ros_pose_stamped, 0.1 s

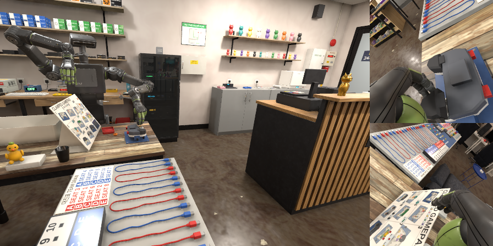R 424 -44 1106, 0 0 -100, 100 0 0, 96, tips 15 -12 123, 21 106 124, 4 106 125, -13 107 122, -28 104 102. L 522 341 835, 0 0 -100, -96 -26 0, 38, tips 16 -20 124, 24 -74 125, 6 -73 125, -10 -43 55, -22 -42 50. Base. Camera 1747 138 1244, -86 40 -32, 41 91 4
right_pose: {position: {x: 0.4242, y: -0.0441, z: 1.1064}, orientation: {x: 0.707, y: 0.707, z: -0.001, w: 0.000}}
right_gripper: {position: 0.0960}
right_thumb: {thumb_x: 0.0150, thumb_y: -0.0120, thumb_z: 0.1231}
right_index: {index_x: 0.0211, index_y: 0.1056, index_z: 0.1242}
right_middle: {middle_x: 0.0040, middle_y: 0.1063, middle_z: 0.1253}
right_ring: {ring_x: -0.0125, ring_y: 0.1067, ring_z: 0.1216}
right_little: {little_x: -0.0281, little_y: 0.1043, little_z: 0.1022}
left_pose: {position: {x: 0.5219, y: 0.3413, z: 0.8347}, orientation: {x: 0.795, y: -0.607, z: -0.001, w: 0.002}}
left_gripper: {position: 0.0381}
left_thumb: {thumb_x: 0.0157, thumb_y: -0.0203, thumb_z: 0.1241}
left_index: {index_x: 0.0235, index_y: -0.0737, index_z: 0.1254}
left_middle: {middle_x: 0.0058, middle_y: -0.0731, middle_z: 0.1252}
left_ring: {ring_x: -0.0102, ring_y: -0.0434, ring_z: 0.0553}
left_little: {little_x: -0.0219, little_y: -0.0418, little_z: 0.0505}
base: {forward: 0.0000, left: 0.0000, turn_left: 0.000}

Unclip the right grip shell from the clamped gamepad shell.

right_pose: {position: {x: 0.4240, y: -0.0442, z: 1.1065}, orientation: {x: 0.707, y: 0.707, z: -0.001, w: 0.000}}
left_pose: {position: {x: 0.5050, y: 0.3275, z: 0.8352}, orientation: {x: 0.808, y: -0.590, z: -0.001, w: 0.003}}
left_gripper: {position: 0.0232}
left_thumb: {thumb_x: 0.0187, thumb_y: -0.0542, thumb_z: 0.1131}
left_index: {index_x: 0.0218, index_y: -0.0558, index_z: 0.1205}
left_middle: {middle_x: 0.0051, middle_y: -0.0562, middle_z: 0.1192}
left_ring: {ring_x: -0.0103, ring_y: -0.0437, ring_z: 0.0549}
left_little: {little_x: -0.0212, little_y: -0.0410, little_z: 0.0513}
base: {forward: 0.0000, left: 0.0001, turn_left: 0.000}
